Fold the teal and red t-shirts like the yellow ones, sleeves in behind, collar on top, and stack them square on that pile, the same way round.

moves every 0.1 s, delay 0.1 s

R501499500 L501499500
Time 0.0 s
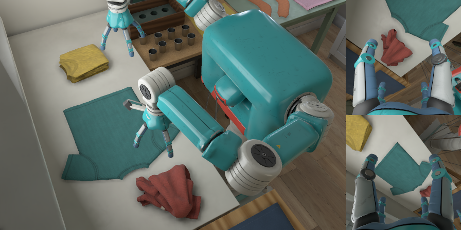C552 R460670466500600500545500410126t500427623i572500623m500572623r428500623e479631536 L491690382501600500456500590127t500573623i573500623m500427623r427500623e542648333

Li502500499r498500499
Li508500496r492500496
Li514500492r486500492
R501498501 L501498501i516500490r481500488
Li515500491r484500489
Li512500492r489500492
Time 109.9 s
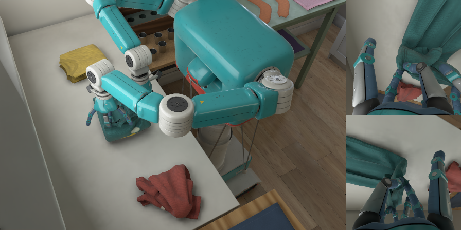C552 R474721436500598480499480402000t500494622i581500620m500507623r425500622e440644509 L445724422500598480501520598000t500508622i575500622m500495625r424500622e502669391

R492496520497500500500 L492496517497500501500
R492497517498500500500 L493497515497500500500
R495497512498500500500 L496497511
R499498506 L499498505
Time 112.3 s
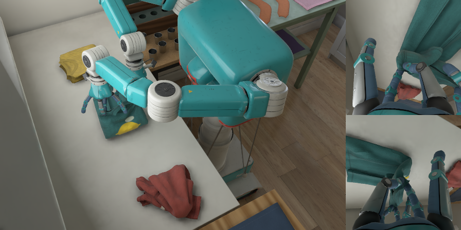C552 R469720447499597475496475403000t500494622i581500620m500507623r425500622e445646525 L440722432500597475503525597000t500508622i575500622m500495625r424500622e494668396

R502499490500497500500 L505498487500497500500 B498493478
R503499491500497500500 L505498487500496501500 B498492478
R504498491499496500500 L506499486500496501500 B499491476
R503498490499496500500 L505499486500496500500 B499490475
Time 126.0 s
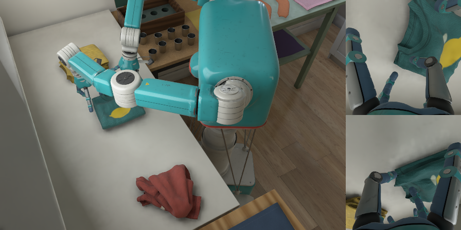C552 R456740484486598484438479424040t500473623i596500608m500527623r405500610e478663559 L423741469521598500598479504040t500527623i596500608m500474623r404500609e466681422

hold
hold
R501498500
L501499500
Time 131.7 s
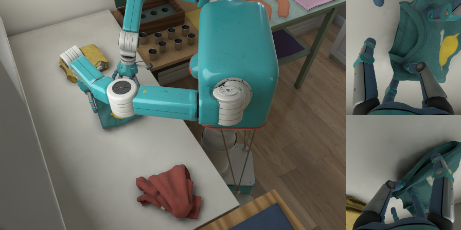C552 R455740478486598483437478425002t500499622i575500622m500515622r423500621e477664555 L426741466522597501597478501000t500507622i575500622m500494625r425500622e464682412

R503491497 L502491497
R504487495 L503486496
R504485494 L503484495
R503484495 L503483495
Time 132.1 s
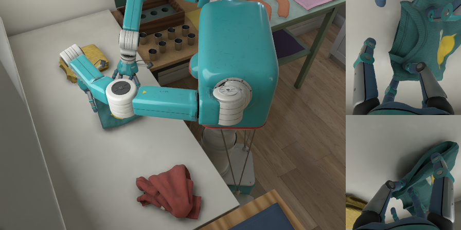C552 R456736476486598483437478425002t500499622i575500622m500515622r425500622e477661554 L427737464522598501598478501000t500507622i575500622m500494625r425500622e463679409

R503483496e502488497 L503482495
R503482497 L503481495
R503481497 L503480496
R502480498 L503480496
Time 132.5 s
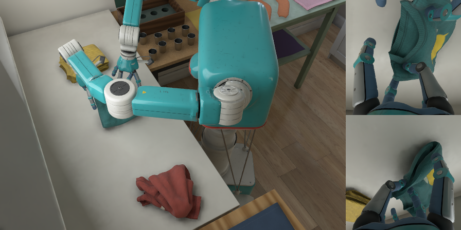C552 R457729475486598483437478425002t500499622i575500622m500515622r425500622e478656553 L428730462522598501598478501000t500507622i575500622m500494626r425500622e463675406

R501479499 L502479497
R501478499 L502477497
R502477500500499500500 L502476498500499501500
R501475501500497500500 L502474500501497501500
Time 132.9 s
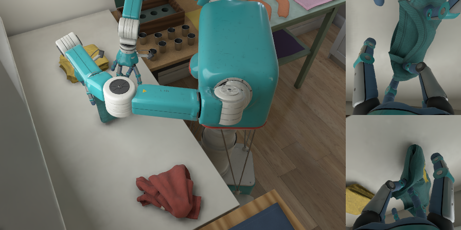C552 R457721474486598483437478425002t500499622i575500622m500515622r425500622e480652553 L428721461522598501598478502000t500507622i575500622m500494626r425500622e463670404

R499472503501494500500 L502471501502494501500
R498469506501492500500 L501468501503492501500
R497467510501492500500 L501467502504492501500
R495468512501492500500e507488509 L501468503504492502500
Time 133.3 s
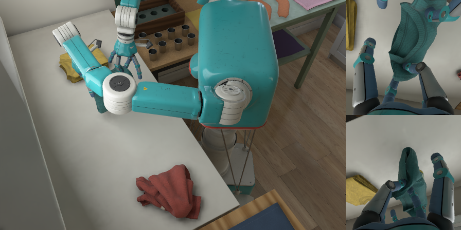C552 R456708476488598483445479419002t500499622i575500622m500515622r425500622e482647556 L428708461520598506597479510000t500507622i575500622m500494626r425500622e464664402

R494471514501492500500e507489509 L501471503504491502500
R494476515501491500500 L502476504504490501500
R494484516500490500500 L502483505503490501500
R492490517500489500500 L501490506503489501500
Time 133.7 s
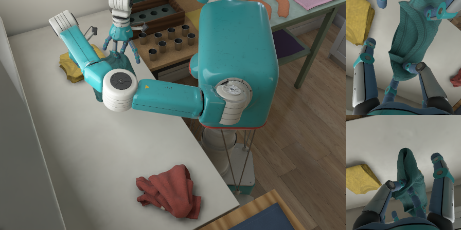C552 R453697482490598483456480412002t500499622i575500622m500515622r425500622e485645561 L429697463517598515595480523000t500507622i575500622m500494626r425500622e465659400

R491493519501488501500 L500493508504487501500
R489494521502487502500 L500494511504486501500
R488495524502486502500 L500494514504486501500
R487495526501486501500 L500495517504486501500
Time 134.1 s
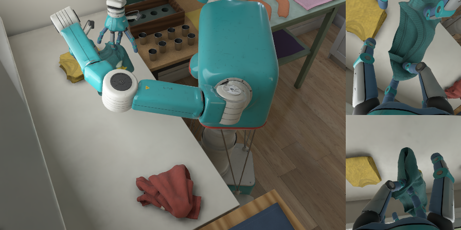C552 R449694491492598482474481405002t500499622i575500622m500514622r425500622e486647567 L428694468511597523589480540000t500507622i575500622m500494626r425500622e465659399

R485496527501487501500 L499496519504486501500
R485496528501487502500 L499496520504486501500
R484496529501486502500e505504513 L499496521504486501500
R484497529501486502500e504503510 L500496522504486501500m500537466
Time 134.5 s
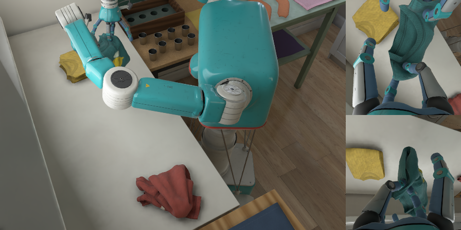C552 R442693504493598482494481402002t500499622i575500622m500514622r425500622e488650573 L428693476505595530579478557000t500507622i575500622m500494626r425500622e465658402

R484497528501486502500e503504509 L499497521504486501500
R485497526502486501500 L498498521504487501500
R485498525502487501500 L498497521504487501500
R486498523501487502500 L498498519504486500500
